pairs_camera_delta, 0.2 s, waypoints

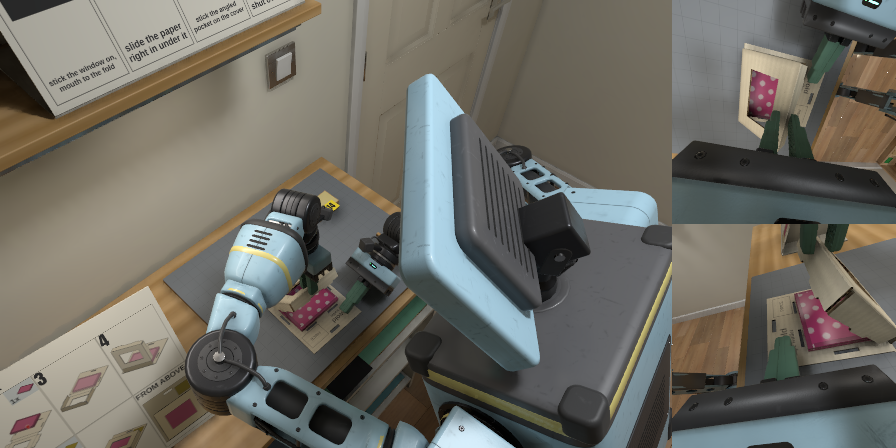R 23 181 1108, -61 79 -2, -72 -54 43, 0. L -56 125 1041, 7 71 70, 70 46 -54, 13. Base. Camera 990, 3 -65 -76

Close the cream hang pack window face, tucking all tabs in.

R: position x=+0 y=+6 z=+10 rotation rx=+0.8 ry=+1.2 rz=-1.0 | L: position x=+7 y=+20 z=+12 rotation rx=+3.6 ry=-2.2 rz=+2.0 grip=-2 | base forward=+0 left=+0 turn_left=+0.0
